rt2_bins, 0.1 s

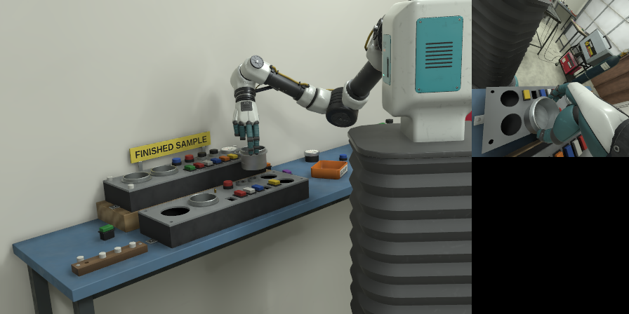R 400 -322 166, 0 0 -100, -8 100 0, 69, tips 15 6 124, 23 89 126, 7 91 126, -10 43 56, -22 41 51. Base. Camera 311 1256 535, 9 -97 -24, -100 -7 -6

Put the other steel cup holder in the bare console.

0 128 128 128 128 128 128 112 128 128 128 128 128 128 128 128 128 128 128 128 128 128 128 144 145 132
